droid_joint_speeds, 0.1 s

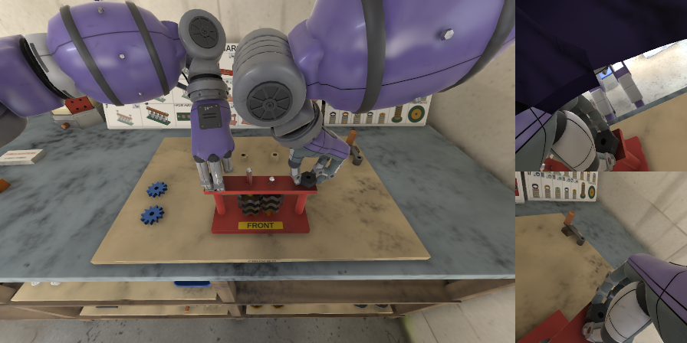R joints 151 22 -111 119 98 -104 158, 431 -100 147, 0 1 -100, 35 -94 -1, 25, tips 20 26 125, 24 64 124, 5 66 125, -10 43 56. L joints 129 29 -92 88 133 -103 -105, 429 83 148, 0 0 -100, 98 20 0, 24, tips 14 -26 124, 23 -67 125, 5 -64 125, -10 -43 56. Torso joints 366. Base. Head 0 45. Camera 187 0 407, 71 0 -71, 0 -100 0

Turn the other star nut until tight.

[0.10, 0.46, 0.05, 0.76, -0.92, 0.41, -1.25, 0.71, 0.000, 0.000, 0.000, 0.000, 0.000, 0.000, 0.000, 0.000, 0.000, 0.000, 0.000, 0.000, 0.19, 0.52, -0.20, 0.40, 0.15, 1.04, 1.26, 0.71, -0.002, 0.010, 0.002, 0.001, -0.021, 0.000, 0.000, 0.000, 0.000, 0.000, 0.000, 0.000, -0.002, 0.000, 0.000, 0.00, 0.00, 0.00]
